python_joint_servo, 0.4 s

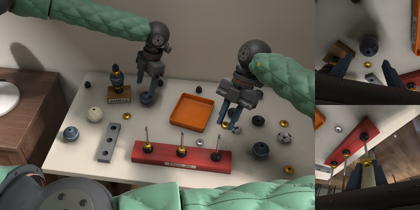R joints 93 72 -102 112 -66 95 -117, 590 -425 178, -46 20 -87, -41 -91 0, 25. L joints 96 7 -115 80 108 -80 28, 776 -116 87, -20 17 -97, -63 -78 0, 70. Torso joints 713. Base. Camera -78 -430 913, 67 21 -71, 28 -96 -2
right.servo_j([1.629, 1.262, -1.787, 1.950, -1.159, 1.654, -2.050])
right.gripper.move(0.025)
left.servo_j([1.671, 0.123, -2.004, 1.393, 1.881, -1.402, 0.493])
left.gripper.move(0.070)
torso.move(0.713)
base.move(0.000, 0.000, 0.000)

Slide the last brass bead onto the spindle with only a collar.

right.servo_j([1.646, 1.271, -1.811, 1.976, -1.158, 1.639, -2.038])
right.gripper.move(0.015)
